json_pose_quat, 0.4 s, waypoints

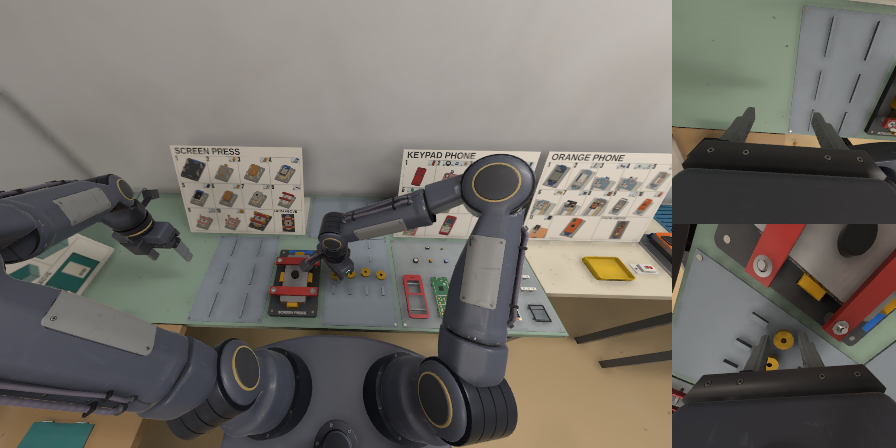R 357 17 22, -1 0 -100, 75 66 -1, 41. L 336 456 141, -1 0 -100, 0 -100 0, 82. Base. Camera 48 4 665, 62 2 -79, 3 -100 0
{"right": {"position": [0.357, 0.017, 0.022], "rotation": [0.002, -0.414, -0.910, 0.002], "gripper": 0.041}, "left": {"position": [0.336, 0.456, 0.141], "rotation": [0.001, 1.000, 0.000, -0.003], "gripper": 0.082}, "base": [0.000, 0.000, 0.000]}

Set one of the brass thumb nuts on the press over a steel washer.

{"right": {"position": [0.356, 0.017, 0.019], "rotation": [0.002, -0.418, -0.909, 0.002], "gripper": 0.034}}
